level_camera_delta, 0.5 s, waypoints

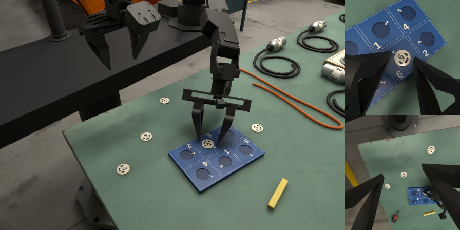R -115 272 498, -2 100 4, 74 -1 68, 66. L 76 422 401, -17 83 -53, -95 0 31, 38. Camera 444, -1 66 75, 100 2 0

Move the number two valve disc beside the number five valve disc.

R500500500500500500500 L530480520506492500500
